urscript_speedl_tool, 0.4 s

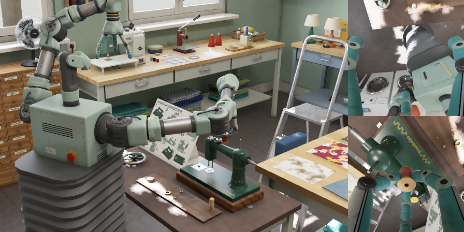R 231 830 1904, 0 100 0, -83 -1 55, 23, tips 0 -18 146, 17 10 146, -18 11 146. L -266 486 2012, 0 100 0, 89 0 -46, 142, tips 0 82 147, 71 -41 147, -71 -41 147. Base. Camera 1150, 0 36 93, 100 0 0

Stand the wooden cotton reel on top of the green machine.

speedl(in_tool([-0.045, -0.125, -0.104, 0.00, 0.00, 0.00]), a=5) # right
rq_move(241) # right
set_thumb([0.000, 0.000, 0.000]) # right
set_index([0.000, 0.000, 0.000]) # right
set_middle([0.000, 0.000, 0.000]) # right
speedl(in_tool([0.000, 0.000, 0.000, 0.00, 0.00, 0.00]), a=5) # left
rq_move(0) # left
set_thumb([0.000, 0.000, 0.000]) # left
set_index([0.000, 0.000, 0.000]) # left
set_middle([0.000, 0.000, 0.000]) # left
set_base([0.000, 0.000, 0.000])
